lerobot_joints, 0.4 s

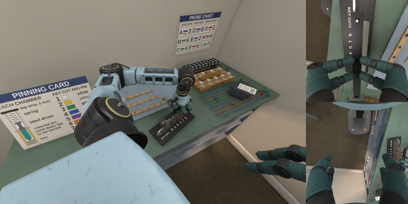R joints 128 29 -81 115 132 -98 2, 282 -43 406, 0 0 -100, 0 100 0, 112, tips 19 -66 131, 19 66 131, -19 66 131, -19 -66 131. L joints 42 74 -46 116 -102 92 137, 411 332 131, 1 -1 -100, -17 99 -1, 8, tips 19 12 109, 19 -12 108, -19 -12 108, -19 12 109. Torso joints 768. Base. Head 59 47. Camera 94 70 618, 35 58 -73, 86 -51 0
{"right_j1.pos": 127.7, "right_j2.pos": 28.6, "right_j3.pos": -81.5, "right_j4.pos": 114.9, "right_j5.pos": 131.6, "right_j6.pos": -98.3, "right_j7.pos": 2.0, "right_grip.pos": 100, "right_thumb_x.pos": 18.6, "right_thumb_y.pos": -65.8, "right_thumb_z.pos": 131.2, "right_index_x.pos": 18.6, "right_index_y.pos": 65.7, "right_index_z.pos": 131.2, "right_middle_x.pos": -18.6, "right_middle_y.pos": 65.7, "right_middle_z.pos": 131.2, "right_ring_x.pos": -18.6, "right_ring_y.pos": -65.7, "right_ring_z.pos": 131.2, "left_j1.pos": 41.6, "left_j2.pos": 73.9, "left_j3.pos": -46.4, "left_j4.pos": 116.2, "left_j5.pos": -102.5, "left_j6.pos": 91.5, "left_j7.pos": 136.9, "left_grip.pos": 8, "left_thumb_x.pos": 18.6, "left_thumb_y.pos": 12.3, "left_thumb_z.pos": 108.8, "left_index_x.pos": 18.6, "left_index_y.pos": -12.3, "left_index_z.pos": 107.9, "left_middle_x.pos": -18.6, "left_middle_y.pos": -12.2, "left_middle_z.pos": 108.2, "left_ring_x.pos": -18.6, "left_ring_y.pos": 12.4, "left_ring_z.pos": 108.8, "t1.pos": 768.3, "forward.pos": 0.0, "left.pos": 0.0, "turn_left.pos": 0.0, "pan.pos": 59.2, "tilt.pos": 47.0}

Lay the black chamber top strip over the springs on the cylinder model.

{"right_j1.pos": 127.7, "right_j2.pos": 28.6, "right_j3.pos": -81.5, "right_j4.pos": 114.8, "right_j5.pos": 131.6, "right_j6.pos": -98.3, "right_j7.pos": 2.0, "right_grip.pos": 100, "right_thumb_x.pos": 18.6, "right_thumb_y.pos": -65.8, "right_thumb_z.pos": 131.2, "right_index_x.pos": 18.6, "right_index_y.pos": 65.7, "right_index_z.pos": 131.2, "right_middle_x.pos": -18.6, "right_middle_y.pos": 65.7, "right_middle_z.pos": 131.2, "right_ring_x.pos": -18.6, "right_ring_y.pos": -65.7, "right_ring_z.pos": 131.2, "left_j1.pos": 40.9, "left_j2.pos": 73.6, "left_j3.pos": -46.9, "left_j4.pos": 115.9, "left_j5.pos": -103.3, "left_j6.pos": 90.5, "left_j7.pos": 136.9, "left_grip.pos": 0, "left_thumb_x.pos": 18.5, "left_thumb_y.pos": 2.3, "left_thumb_z.pos": 100.8, "left_index_x.pos": 18.6, "left_index_y.pos": 2.4, "left_index_z.pos": 95.5, "left_middle_x.pos": -18.6, "left_middle_y.pos": 3.1, "left_middle_z.pos": 94.9, "left_ring_x.pos": -18.6, "left_ring_y.pos": -3.6, "left_ring_z.pos": 94.8, "t1.pos": 768.3, "forward.pos": 0.1, "left.pos": -0.1, "turn_left.pos": 0.0, "pan.pos": 59.1, "tilt.pos": 47.0}
